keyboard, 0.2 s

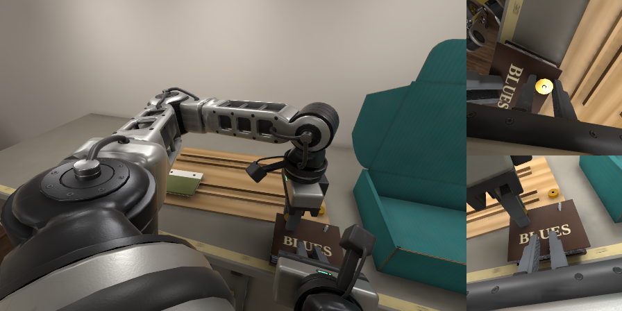R 134 334 189, 24 56 79, 96 1 -29, 16. L 120 335 264, 0 100 0, 9 0 100, 26. Base. Head 57 34. Camera 392, 0 56 83, 100 0 0

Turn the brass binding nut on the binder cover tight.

L> z18
